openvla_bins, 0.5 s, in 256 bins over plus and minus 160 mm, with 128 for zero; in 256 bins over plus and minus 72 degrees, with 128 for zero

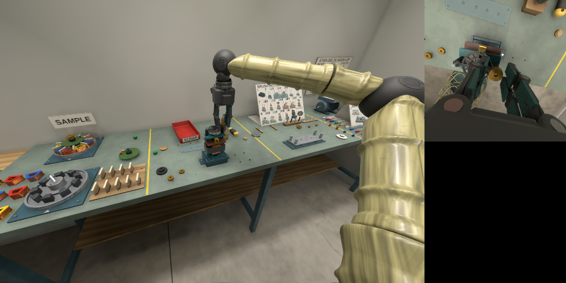R 45 -87 635, 0 84 54, 97 -14 21, 33. Base. Head -15 33. Camera 478, 0 -84 -54

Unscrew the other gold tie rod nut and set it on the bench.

128 128 128 129 213 183 76 128 128 128 128 128
